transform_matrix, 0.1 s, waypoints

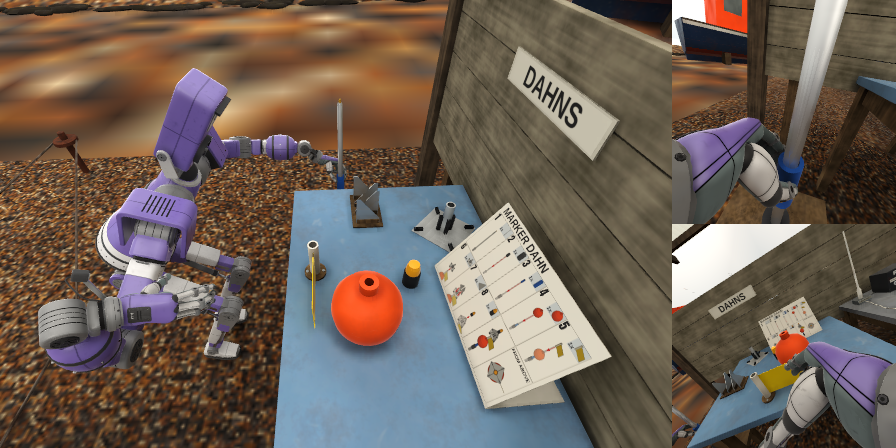R 262 -402 1045, 27 84 -47, 95 -31 0, 96, tips 15 -12 123, 21 106 124, 4 106 125, -13 107 122. L 612 453 684, 36 -56 -75, -85 -52 -2, 27, tips 15 -26 124, 23 -68 125, 7 -67 125, -10 -43 56. Base. Camera 603 -833 1658, -1 71 -71, 100 -1 -2
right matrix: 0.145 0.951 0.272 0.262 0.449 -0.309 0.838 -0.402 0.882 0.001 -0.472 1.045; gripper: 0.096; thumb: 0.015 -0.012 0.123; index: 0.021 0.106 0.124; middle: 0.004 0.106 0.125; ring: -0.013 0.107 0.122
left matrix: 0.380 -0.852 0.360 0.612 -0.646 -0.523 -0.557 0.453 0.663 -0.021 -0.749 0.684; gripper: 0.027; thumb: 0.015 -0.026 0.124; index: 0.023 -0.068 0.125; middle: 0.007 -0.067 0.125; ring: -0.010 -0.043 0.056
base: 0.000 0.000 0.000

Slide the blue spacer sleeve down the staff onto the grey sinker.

right matrix: 0.140 0.951 0.274 0.263 0.444 -0.308 0.841 -0.402 0.885 0.004 -0.466 1.045
left matrix: 0.389 -0.849 0.358 0.612 -0.636 -0.528 -0.562 0.453 0.666 -0.009 -0.746 0.626; gripper: 0.012; thumb: 0.018 -0.062 0.109; index: 0.021 -0.048 0.118; middle: 0.006 -0.048 0.117; ring: -0.010 -0.043 0.055
